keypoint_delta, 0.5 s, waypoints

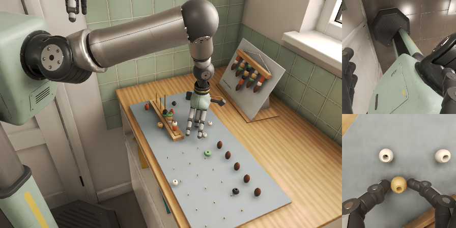R 120 697 820, 0 100 -3, -29 -3 -96, 24, tips 0 -22 145, 23 101 131, 0 20 146, -23 102 129. L -281 247 784, -10 98 -19, 23 -16 -96, 126, tips 0 76 145, 23 -74 147, 0 -74 147, -23 -74 147. Camera 728, 1 63 78, 100 -1 0

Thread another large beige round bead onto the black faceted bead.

R499489500495498482506500519t500509497i500490507m500487496r500491508 L500500500
